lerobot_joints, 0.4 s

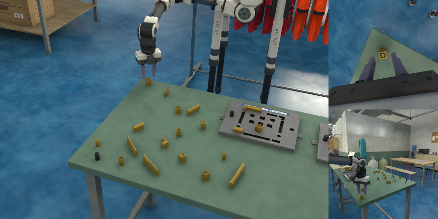R joints 95 99 -100 99 98 -80 -35, 597 -380 55, -1 0 -100, -60 80 0, 40. Torso joints 660. Base. Camera 2035 154 927, -78 -25 -57, -31 95 1
{"j1.pos": 95.2, "j2.pos": 98.9, "j3.pos": -99.6, "j4.pos": 98.7, "j5.pos": 97.6, "j6.pos": -79.6, "j7.pos": -34.7, "grip.pos": 37, "t1.pos": 660.4, "forward.pos": 0.0, "left.pos": 0.0, "turn_left.pos": 0.0}

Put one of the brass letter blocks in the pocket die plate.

{"j1.pos": 95.2, "j2.pos": 97.7, "j3.pos": -100.6, "j4.pos": 98.7, "j5.pos": 96.1, "j6.pos": -78.7, "j7.pos": -34.5, "grip.pos": 37, "t1.pos": 660.4, "forward.pos": 0.0, "left.pos": 0.1, "turn_left.pos": 0.0}
